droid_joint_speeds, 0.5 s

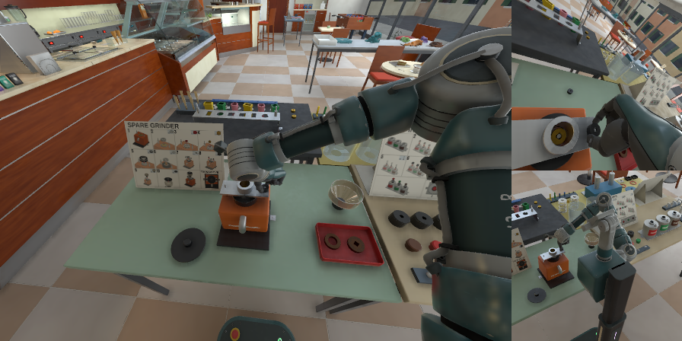R joints 116 13 -120 114 76 -83 134, 483 14 202, 0 1 -100, 83 -55 -1, 10, tips 15 29 124, 17 63 125, 7 45 62, -10 43 56, -22 42 51. Torso joints 694. Base. Head 6 46. Camera 133 8 637, 69 7 -72, 10 -99 0

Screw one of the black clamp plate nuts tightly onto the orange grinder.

[-0.18, -0.22, 0.11, -0.56, 0.64, -0.51, 0.84, 1.00, 0.002, 0.002, -0.001, 0.000, 0.000, 0.000, 0.000, 0.000, 0.000, 0.000, 0.000, 0.000, 0.000, 0.000, 0.000, -0.001, 0.000, 0.000, 0.000, 0.00, 0.00]
